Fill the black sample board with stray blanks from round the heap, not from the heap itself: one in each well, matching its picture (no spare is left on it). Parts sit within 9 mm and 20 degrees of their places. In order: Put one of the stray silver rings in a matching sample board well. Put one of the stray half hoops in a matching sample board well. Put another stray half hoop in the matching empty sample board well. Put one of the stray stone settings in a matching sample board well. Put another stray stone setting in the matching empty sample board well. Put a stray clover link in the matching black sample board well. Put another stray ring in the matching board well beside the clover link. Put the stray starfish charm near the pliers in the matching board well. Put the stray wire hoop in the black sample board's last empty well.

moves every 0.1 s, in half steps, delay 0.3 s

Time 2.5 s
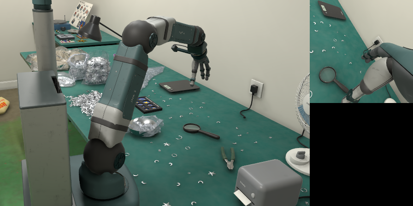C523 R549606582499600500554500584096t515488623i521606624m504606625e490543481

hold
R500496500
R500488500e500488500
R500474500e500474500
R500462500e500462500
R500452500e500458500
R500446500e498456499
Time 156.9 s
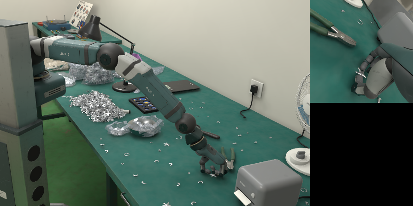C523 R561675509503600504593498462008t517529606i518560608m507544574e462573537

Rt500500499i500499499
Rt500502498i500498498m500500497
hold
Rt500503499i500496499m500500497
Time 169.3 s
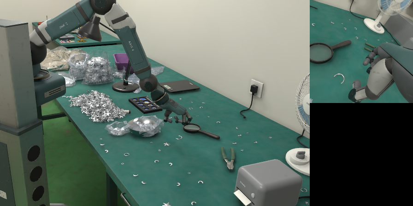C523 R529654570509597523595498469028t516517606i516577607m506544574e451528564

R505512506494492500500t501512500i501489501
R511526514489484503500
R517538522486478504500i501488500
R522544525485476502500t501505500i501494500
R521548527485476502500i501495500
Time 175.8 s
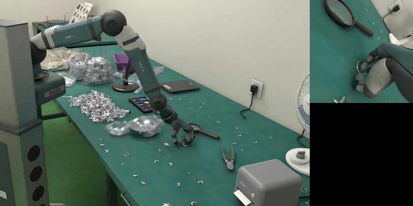C523 R537675562506598482597498523001t517535606i518559607m506543574e461547562

Rt500501500i500496500
Rt500502500i500496500
Rt500504500
R498502499t500504500i500498500
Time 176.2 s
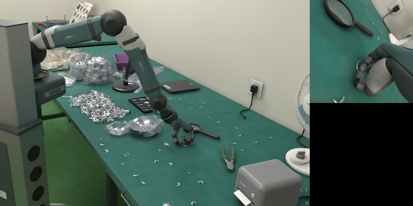C523 R537675562506598482597498523000t517538606i519554608m506543574e461547562

R498500499t500500499i500499500
R500498500t501502498i501497498m500500498
R500496500m500500497
R502490501t501504498i501496498m500500497
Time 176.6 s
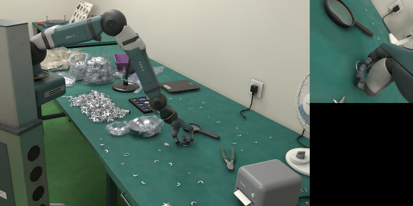C523 R537675562506598482597498523000t517540607i519553608m506543574e461547562

R504484501t500503499i500497499m500500497
R508476500m500500497
R511470499m500500497
R516470496m500500497
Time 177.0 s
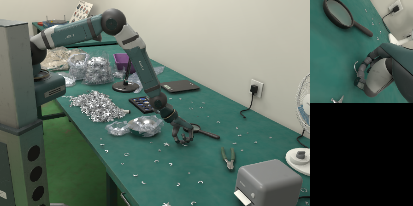C523 R537673562506598482597498523000t518540606i520551607m507543571e461546563

R524476490t501503498m500500497
R529484486496498499500
R530494482494496498500t500502499i500498499m500501498
R529500479492494498500m500501500
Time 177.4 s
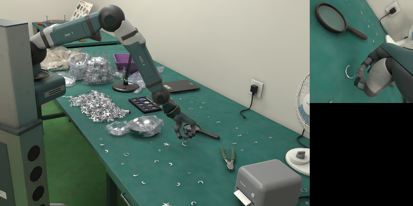C523 R540668562506598482597498523000t517540606i519551607m507543567e460543562

R530502478490490497500m500500501
R532500478488490497500t500501499i500499499m500500502
R529502479488490497500
R527502481488490497500
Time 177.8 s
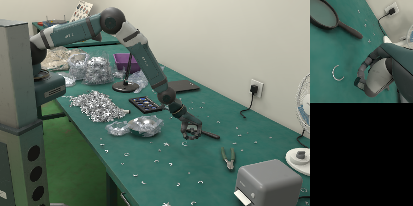C523 R545666558508597478597498525000t517540606i519551607m507544565e460545561

R519502485490492497500m500500501
R511500491492494498500
R505498497
hold
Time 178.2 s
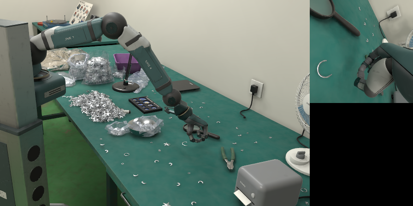C523 R552667553512595470594499533000t517540606i519551607m507544567e462549559

hold
R493502504508508500500i500500499m500500501
R485502508516518501500t501498500i500504500m500500502
R478502510521522500500t500494501i499508501m500499504
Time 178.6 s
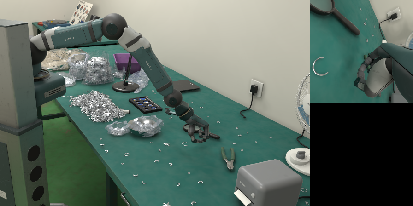C523 R553667553513594468593499536000t517540606i519551607m507544568e462550559

R473502513521524500500t500493501i499509501m500499504
R468504516522524502500m499499503
R466504517524526503500t500498500i499502500m499500502
R464504516524526503500m500501502
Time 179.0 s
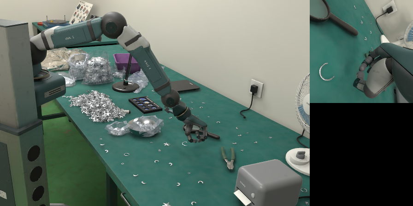C523 R551667554510597476597496525000t518538606i519556607m507543570e462549559

R464506516523526501500
R464506516522524502500
R467508519520522502500
R475514520516516503500
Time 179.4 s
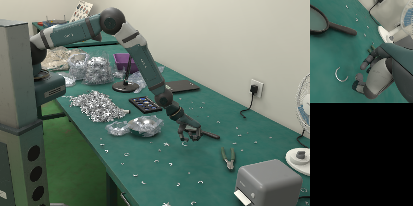C523 R542668559506600493600495504004t517533606i518561608m506543574e460545560

R486522519512512502500
R495526515
R499524510
R501518504
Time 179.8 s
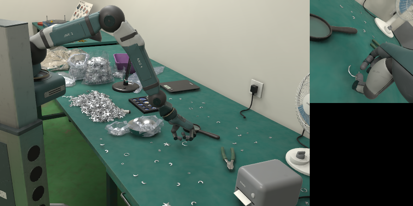C523 R537670563505600505599496490004t517533606i518561608m507544574e460543561

R499514502
hold
hold
Rt501504501i501495500
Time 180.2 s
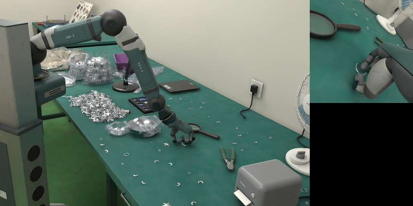C523 R536675565504600508599497487004t517533606i518561608m507544574e461547562

hold
R500504500t500504500i500495500
Ri501495500
Ri501495500
Rt500501501
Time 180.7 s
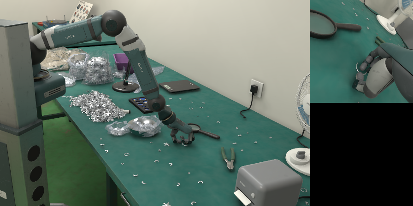C523 R536675565505600508599497487000t518536606i519558608m507544574e461547562

Rt500502501i500498500
Rt500503500
Rt500504500
Rt500500499i500498499
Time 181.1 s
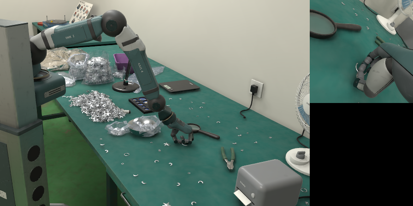C523 R536675565505600508599496487000t518538606i520552608m507544574e461548562

Rt500502498i500496498m500500497
hold
Rt501503499m500500497
R498502499m500500497
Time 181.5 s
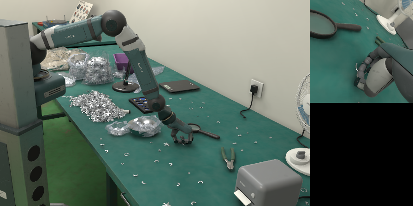C523 R536675565505600508599496487000t517539606i519552608m507544574e461548562

R498500499
Rm500500497
R500498500
Rm500500497
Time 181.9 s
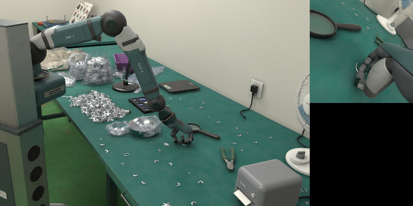C523 R536675565505600508599496487000t517539606i519551608m507544570e461548562

R500496500
R500494500
R500492500m500501498
R504488499
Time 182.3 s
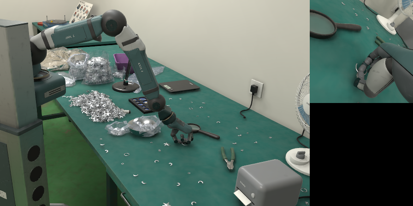C523 R536675565504600508599497487000t517539606i519551608m507544567e461547562

R509484498
R514478496
R517474492
R523476486496496501500
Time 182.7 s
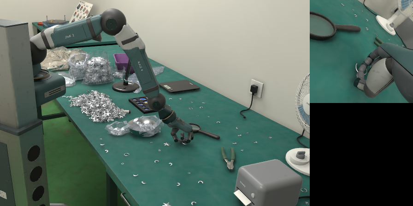C523 R536673565505600508599497487000t517539606i519551608m507545565e461546562

R529484479492492500500
R530494476485486500500
R529498473479480500500
R529500473477476501500
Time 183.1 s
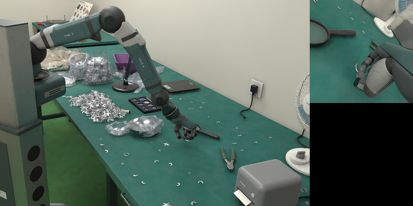C523 R540669563504600506599497488000t517539606i519551608m507545564e460544561

R526502474477474501500
R520502481479476500500
R514500488481478501500
R506500493487486500500
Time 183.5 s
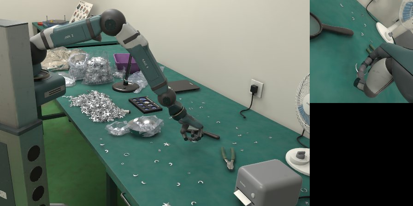C523 R546668557504600494600496502000t517539606i519551608m507545564e461547559

hold
hold
hold
Rt500502499i500498498m500500501
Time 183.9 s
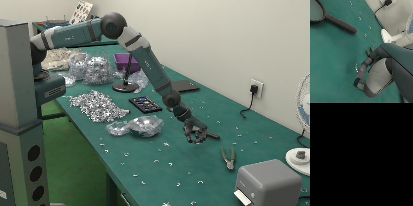C523 R550668554505598482598498518000t517539606i519551608m507545564e462549558

Ri500498499m500499502
Rt500501499i500499499m500499503
Rt500501500
Rm500500503
hold
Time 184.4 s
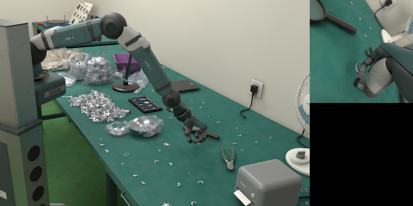C523 R549668554505598481598498518000t517539606i519551608m507545565e462549558

Rm499500503
Rt501500500
Ri500499500
Rm500500501
